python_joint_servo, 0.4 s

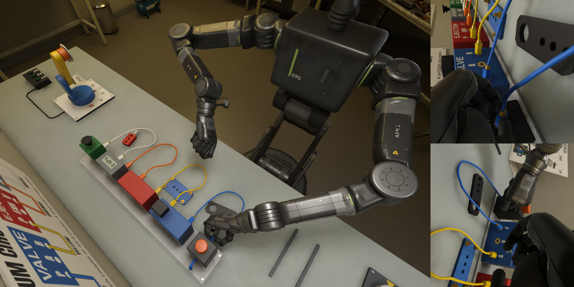R joints 75 59 -83 124 42 -49 -4, 484 -172 144, 60 -22 -77, 35 94 0, 16, tips 17 26 106, 17 69 108, 6 44 74, -10 40 66, -22 39 59. L joints 77 23 -98 65 94 -17 -71, 660 39 45, 71 -1 -70, 2 100 0, 3, tips 19 -34 106, 19 -59 108, 6 -45 63, -10 -43 56, -22 -41 51. Torso joints 330. Base. Camera 758 146 796, -44 -37 -82, -63 77 -1
right.servo_j([1.315, 1.027, -1.452, 2.158, 0.741, -0.855, -0.078])
right.gripper.move(0.016)
right.move_thumb(0.017, 0.026, 0.106)
right.move_index(0.017, 0.069, 0.108)
right.move_middle(0.006, 0.044, 0.074)
right.move_ring(-0.010, 0.040, 0.066)
right.move_little(-0.022, 0.039, 0.059)
left.servo_j([1.349, 0.401, -1.712, 1.137, 1.637, -0.298, -1.237])
left.gripper.move(0.003)
left.move_thumb(0.019, -0.034, 0.106)
left.move_index(0.019, -0.059, 0.108)
left.move_middle(0.006, -0.045, 0.063)
left.move_ring(-0.010, -0.043, 0.056)
left.move_little(-0.022, -0.041, 0.051)
torso.move(0.330)
base.move(0.000, 0.000, 0.000)

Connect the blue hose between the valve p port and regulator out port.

right.servo_j([1.315, 1.025, -1.452, 2.157, 0.742, -0.855, -0.079])
right.move_middle(0.007, 0.044, 0.073)
right.move_ring(-0.010, 0.040, 0.065)
right.move_little(-0.021, 0.039, 0.058)
left.servo_j([1.363, 0.409, -1.741, 1.159, 1.580, -0.273, -1.159])
left.gripper.move(0.000)
left.move_thumb(0.021, -0.057, 0.092)
left.move_index(0.024, -0.036, 0.092)
left.move_middle(0.006, -0.045, 0.062)
left.move_little(-0.021, -0.041, 0.051)
